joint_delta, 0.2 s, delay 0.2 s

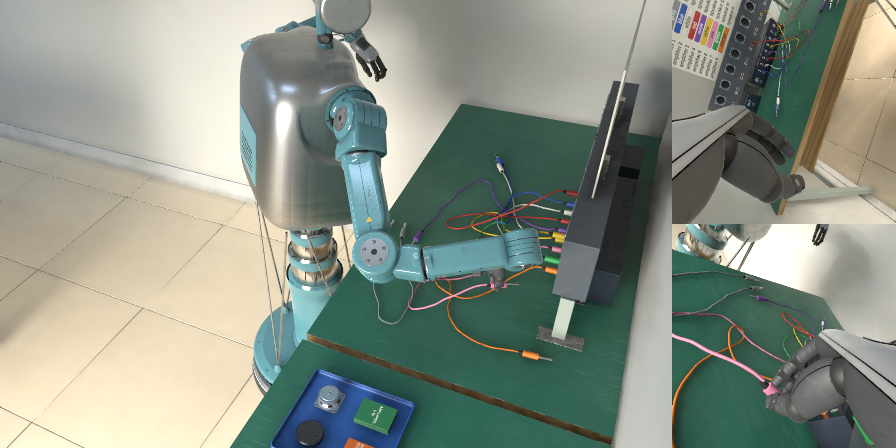R joints -18 51 43 95 96 -99 -88, 290 -504 125, 7 2 -100, 30 95 4, 8, tips 15 33 124, 21 56 126, 3 56 126. L joints -28 60 46 118 96 -73 -68, 369 440 203, 31 14 -94, -40 92 0, 24, tips 15 -27 124, 21 -66 125, 4 -66 125. Torso joints 291. Base. Camera -343 -1375 1114, 23 75 -62, 95 -32 -4

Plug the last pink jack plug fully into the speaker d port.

R581557427629522573751492t502519493i500489495m501494497 L500500499499500501500501t500500500i500500500m500500500 B500500500
